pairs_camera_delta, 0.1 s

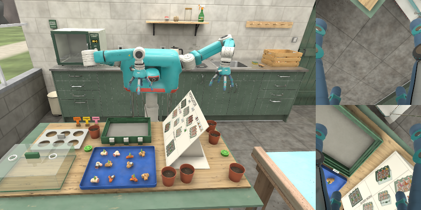R -109 -103 1140, -2 89 45, 100 3 -3, 126, tips 0 -73 123, 72 0 123, 0 72 123, -72 0 123. L 423 -134 1220, -2 89 45, -100 -3 2, 126, tips 0 73 123, 73 0 123, 0 -73 123, -73 0 123. Base. Camera 692, 2 -90 -45

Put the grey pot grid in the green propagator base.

R: position x=-8 y=+3 z=-1 rotation rx=+0.0 ry=+0.7 rz=+0.3 thumb thumb_x=+0 thumb_y=+1 thumb_z=+0 index index_x=-1 index_y=+0 index_z=+0 middle middle_x=+0 middle_y=-1 middle_z=+0 ring ring_x=+1 ring_y=+0 ring_z=+0 | L: position x=+0 y=-1 z=+1 rotation rx=-0.1 ry=+0.0 rz=+0.0 | base forward=+0 left=+0 turn_left=+0.0
